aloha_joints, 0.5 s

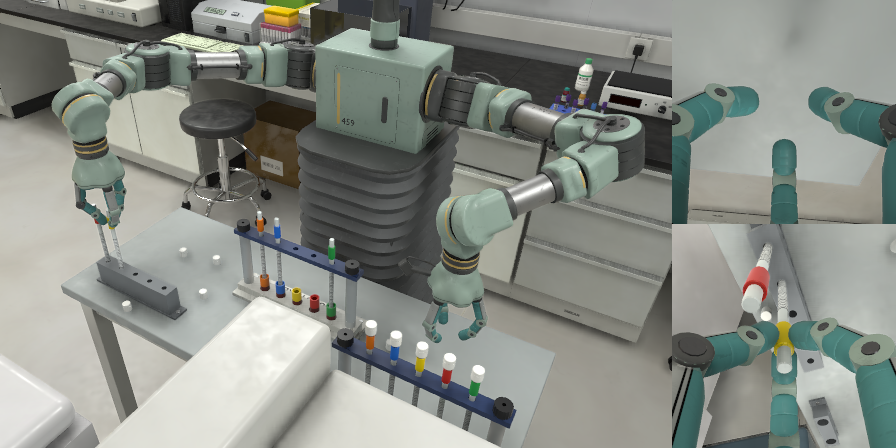R joints 100 39 -96 68 -120 113 42, 602 -316 187, 0 0 -100, -64 77 0, 8, tips 0 -12 146, 11 6 146, -10 6 146. L joints 111 62 -123 109 -111 87 -124, 449 366 100, 0 0 -100, -78 -62 0, 38, tips 0 27 146, 23 -14 147, -24 -13 146. Torso joints 337. Base. Camera 1181 557 831, -71 -42 -57, -51 86 1
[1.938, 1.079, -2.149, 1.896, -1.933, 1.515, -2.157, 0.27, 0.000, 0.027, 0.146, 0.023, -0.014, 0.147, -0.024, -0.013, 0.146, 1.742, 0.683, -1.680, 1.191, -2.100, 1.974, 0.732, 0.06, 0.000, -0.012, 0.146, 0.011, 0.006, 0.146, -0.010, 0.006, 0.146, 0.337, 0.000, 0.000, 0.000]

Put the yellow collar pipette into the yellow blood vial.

[1.938, 1.079, -2.149, 1.896, -1.933, 1.515, -2.157, 0.27, 0.000, 0.026, 0.146, 0.023, -0.014, 0.147, -0.024, -0.013, 0.146, 1.856, 0.653, -1.719, 1.136, -2.086, 2.078, 0.649, 0.00, 0.000, -0.005, 0.142, 0.001, 0.001, 0.141, -0.001, 0.001, 0.141, 0.337, 0.000, 0.000, 0.000]
